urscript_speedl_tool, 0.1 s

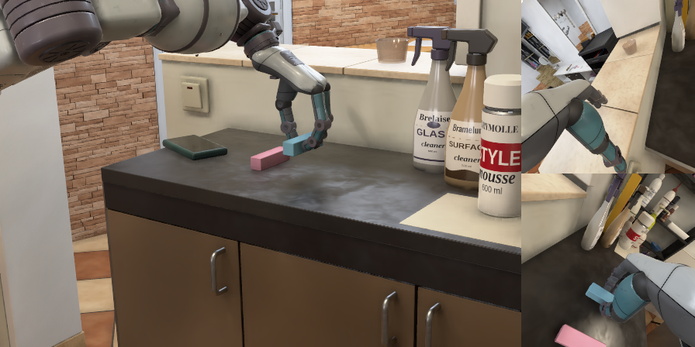R 65 340 1386, -1 100 0, 79 0 -61, 20, tips 22 37 153, 30 78 154, 6 78 155. L -73 189 1801, 0 100 0, -99 0 -13, 119, tips 22 14 152, 30 -130 154, 6 -130 154. Camera 1385, -1 28 96, 100 4 0

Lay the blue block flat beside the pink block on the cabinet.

speedl(in_tool([0.011, -0.005, 0.046, 0.00, 0.00, 0.00]), a=5) # right
rq_move(243) # right
set_thumb([0.000, 0.000, 0.000]) # right
set_index([0.000, 0.000, 0.000]) # right
set_middle([0.000, 0.000, 0.000]) # right
speedl(in_tool([-0.003, 0.000, 0.000, 0.00, 0.00, 0.00]), a=5) # left
rq_move(0) # left
set_thumb([0.000, 0.000, 0.000]) # left
set_index([0.000, 0.000, 0.000]) # left
set_middle([0.000, 0.000, 0.000]) # left
